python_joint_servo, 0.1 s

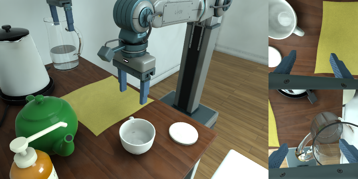R joints 33 -2 78 -2 -111 0, 657 -220 198, 0 0 -100, 0 -100 0, 110. L joints 35 -3 58 -3 -93 0, 688 205 98, 0 0 -100, -2 -100 0, 72. Torso joints 931. Camera 982 500 392, -59 -58 -56, -71 71 1
right.servo_j([0.575, -0.040, 1.363, -0.037, -1.936, 0.007])
right.gripper.move(0.110)
left.servo_j([0.616, -0.058, 1.010, -0.051, -1.621, 0.008])
left.gripper.move(0.072)
torso.move(0.931)

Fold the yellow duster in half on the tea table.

left.servo_j([0.616, -0.064, 0.994, -0.056, -1.606, 0.012])
left.gripper.move(0.036)
